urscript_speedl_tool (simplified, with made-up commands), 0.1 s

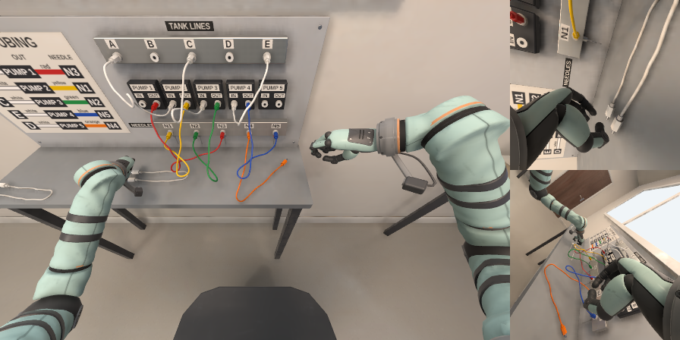R 149 280 272, -25 91 34, -91 -34 24, 0, tips 15 30 90, 16 48 91, 6 37 62. L -444 464 372, -50 85 17, -2 19 -98, 8, tips 15 -25 91, 15 -54 92, 6 -36 62. Base. Head 0 43. Camera 1368, 0 77 64, 100 0 0

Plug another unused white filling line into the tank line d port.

right: speedl(in_tool([0.002, -0.001, -0.002, 0.00, 0.00, 0.00]), a=5)
right: rq_move(255)
right: set_thumb([0.000, 0.000, 0.000])
right: set_index([0.000, 0.000, 0.000])
right: set_middle([0.000, 0.000, 0.000])
left: speedl(in_tool([0.012, 0.004, 0.022, 0.00, 0.00, 0.00]), a=5)
left: rq_move(220)
left: set_thumb([0.000, 0.000, 0.000])
left: set_index([0.000, 0.000, 0.000])
left: set_middle([0.000, 0.000, 0.000])
set_base([0.000, 0.000, 0.00])
set_head([0.00, 0.00])
